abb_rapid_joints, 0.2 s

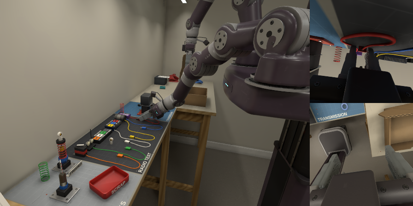R joints 44 18 16 108 0 38 -44, 322 -443 1153, 1 -1 -100, 0 -100 1, 94. L joints -55 95 14 35 -92 44 -45, 522 -198 879, 82 4 -57, -5 100 0, 22. Torso joints 881. Base. Camera 223 664 1281, 24 -91 -33, -96 -27 4
T_ROB_R: MoveAbsJ [44.0,17.9,15.7,108.2,0.0,37.5,-44.0], vmax, fine, tool0;
T_ROB_R: g_MoveTo 94.0;
T_ROB_L: MoveAbsJ [-54.9,95.0,14.1,35.3,-92.1,44.3,-44.8], vmax, fine, tool0;
T_ROB_L: g_MoveTo 21.8;
Set_torso [881.0];
Set_base [0.0,0.0,0.0];

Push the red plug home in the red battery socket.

T_ROB_R: MoveAbsJ [44.0,18.2,15.6,107.8,0.0,37.7,-44.0], vmax, fine, tool0;
T_ROB_L: MoveAbsJ [-54.8,96.3,13.2,34.5,-91.5,44.0,-45.8], vmax, fine, tool0;
T_ROB_L: g_MoveTo 22.1;
Set_base [0.1,0.0,0.0];
